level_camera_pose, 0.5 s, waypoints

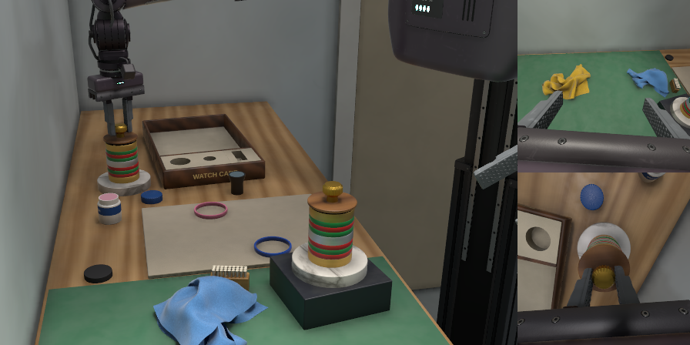R -308 447 1382, 0 100 0, -81 0 -59, 29. L 247 263 590, -84 54 -2, -1 1 100, 110. Base. Camera 587, 0 37 93, 100 0 0
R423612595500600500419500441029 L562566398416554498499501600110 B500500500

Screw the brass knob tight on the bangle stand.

R423612596501600500417500444044
